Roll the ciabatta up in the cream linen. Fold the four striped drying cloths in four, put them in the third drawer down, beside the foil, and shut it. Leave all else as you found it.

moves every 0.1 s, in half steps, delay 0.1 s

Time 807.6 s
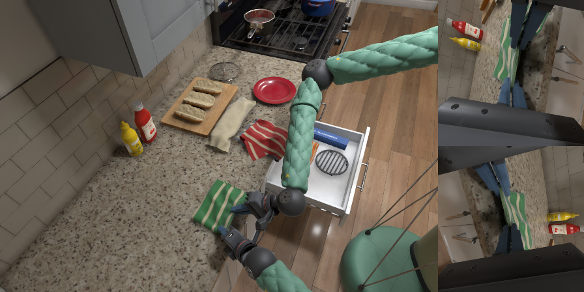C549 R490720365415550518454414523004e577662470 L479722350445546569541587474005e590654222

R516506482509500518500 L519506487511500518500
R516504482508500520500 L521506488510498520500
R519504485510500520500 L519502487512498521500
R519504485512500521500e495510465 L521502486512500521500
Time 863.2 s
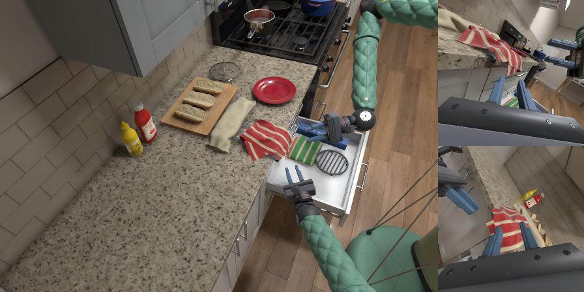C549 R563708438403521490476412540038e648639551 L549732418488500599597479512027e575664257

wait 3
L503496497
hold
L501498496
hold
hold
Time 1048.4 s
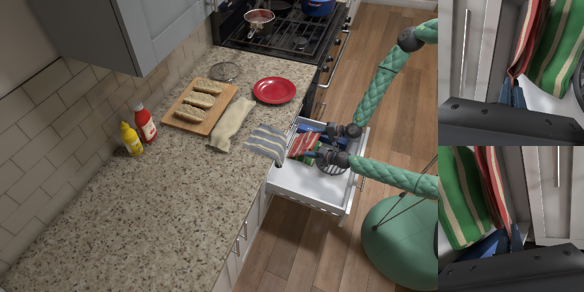C549 R610813535418543537462410520005e712689566 L589814496427542554537591481004e706736381

R520514490495502488500 L516514490494504487500e447500456
R518514489494502487500 L514516490494504487500e437500453
R516512490494504487500 L514516490495502488500e445498463
R515510492497502491500 L513512494497502491500
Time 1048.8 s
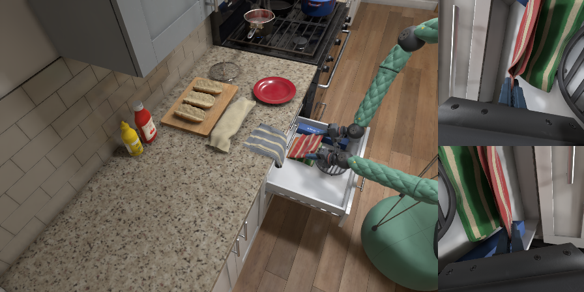C549 R614817533423551537455414524005e712689566 L592817494432550554545586476004e697736372

R510506495497500495500 L508508494496502494500
R505502497 L505502497
hold
hold
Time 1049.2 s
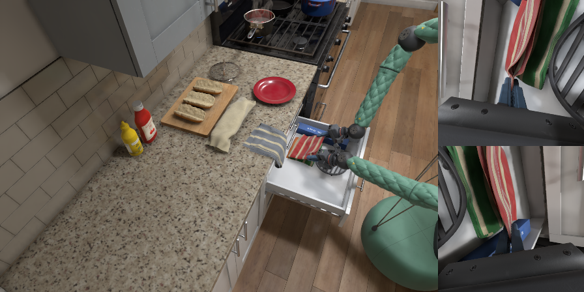C549 R616819532424555536452416526005e713689566 L594819494434553553547584474004e693735369

hold
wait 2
R501498498500500500513 L501498498500500500513
hold
hold
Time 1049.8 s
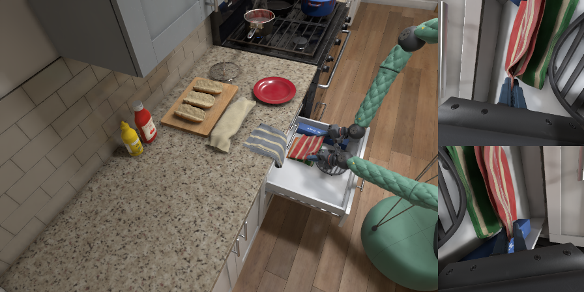C549 R616819532424555536452416526018e713689566 L594819494434553553547584474008e694735369

hold
hold
hold
hold
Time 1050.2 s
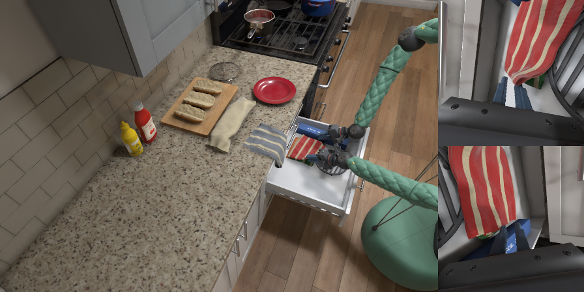C549 R615819532424555536452416526018e712689566 L594819494434554553547584474017e693735369

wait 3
R508494496 L508494494
R516490490 L516492490
R524486485 L523488486
R529482480 L528482484
R535480477e510496509 L535480477
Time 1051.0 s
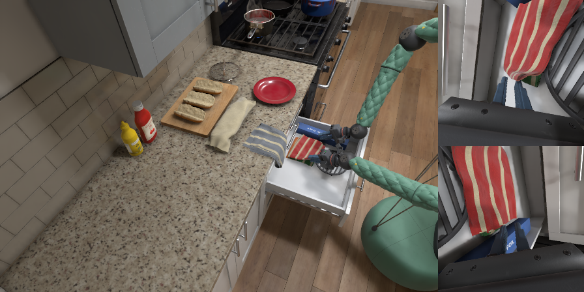C549 R620817529425555536452416526018e715689568 L598817491434554553548584474017e697735365

R537480476e510496509 L538480474
R535478477e510496509 L533478477
R528476479 L529476480
R518472485 L519472485
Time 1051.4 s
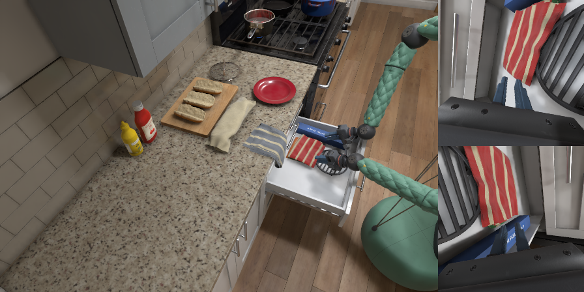C549 R627813525425555536452416526018e718687571 L605813487434554553548584474017e702735357

R513468487 L513470487
R509464490 L507464490
R507460492 L507460492
R505456491e499480516 L507456492
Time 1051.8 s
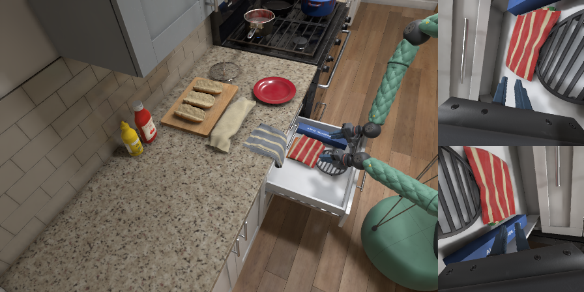C549 R630805523425555536452416526018e721685575 L608805484434554553548584474017e702734351

R504450493e496476518 L504452493
R502448494e498476520 L504448495
R502450494e500478519 L502450494
R501460496 L501460496
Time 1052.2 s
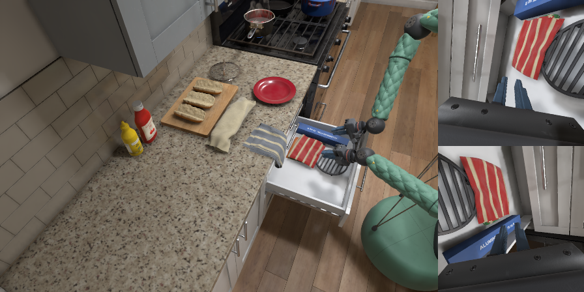C549 R630795521425555536452416526018e721679579 L609795483434554553548584474017e699733345

R501468498 L501470498
R501484496 L501484498
hold
hold
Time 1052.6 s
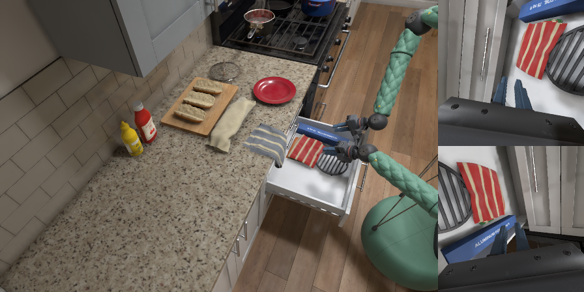C549 R630791521425555536452416526018e722678581 L609791483434554553548584474017e699733343

hold
hold
R501480496502502501533 L499480491502500501527
R502460492 L497458482501502504500
R502438488503500505500e497478516 L492436472502504507500
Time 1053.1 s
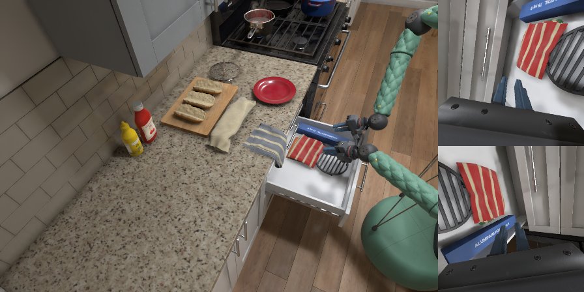C549 R630789521425554537452416526018e722677582 L608789482434553554547584474027e698732340

R500420485504500506500e496472518 L489418463503504509500
R497414482506500506500e496472518 L484410457503504511500
R495412477506500508500e496476513 L479410453503504511500
R493416475506500508500e491480510 L477418448503506511500
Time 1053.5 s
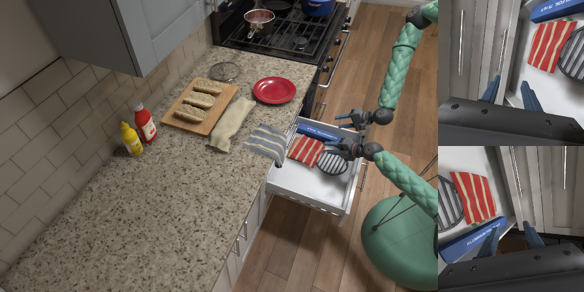C549 R630769517422549539456413523051e722671586 L605769473432547557539588474044e693728327

R491422476506500508500e487482506 L475424448503506511500
R489430475504500508500e484486503 L472432445503506511500
R486436472504498508500 L470440444503508509500
R483440469504496506500 L465444438506510508500
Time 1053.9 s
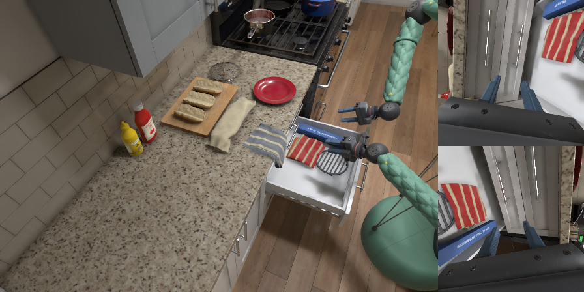C549 R627754511419544540461410520051e719667587 L598754461432540561531591474044e685721312

R481442467504496506500 L460446435508512509500
R478446464504496508500e469490492 L457452432508514509500
R475448460504494508500e464490488 L452452428508514507500
R472452457502494507500e464494486 L448456427508514507500
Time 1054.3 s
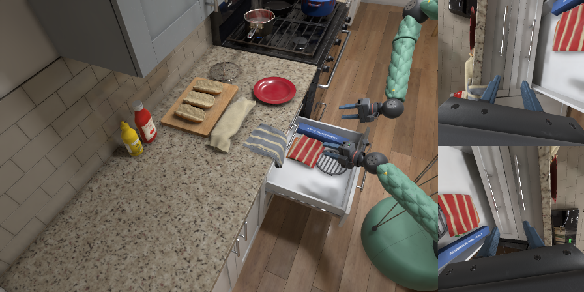C549 R623744505416539538464408516051e714665586 L590745448436534569524594476044e676708294

R472456457502496507500e462498481 L444460425508514507500
R468458454502496507500e459500478 L443464427508514507500
R467460454502494507500e457500476 L443468427508514509500
R464464449502494507500e454502473 L443474429508514509500
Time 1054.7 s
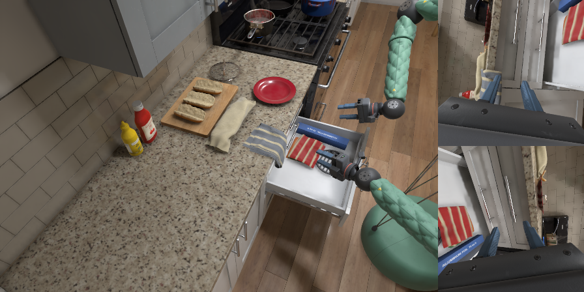C549 R616735495413535536468406513051e705665581 L577737432442526577517596480044e670694280

R462470448504494508500e453506468 L445480436508514507500
R457474444504490508500e450504465 L444484440509518505500
R449476442501488509500e446498464 L442488444509520505500
R438476438501486509500e441496460 L437488448509522505500
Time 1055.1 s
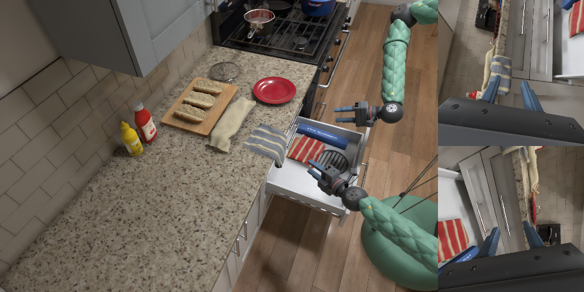C549 R606729483410529531472404509051e694666574 L564733417451518585510598484044e665686275

R433478434501486509500e439496455 L437490455509522505500
R427480433502486507500e438496451 L434488458507522504500
R430484436502488507500e442496450 L438492463507520504500
R446488451500490506500e457498459 L452492472505516504500
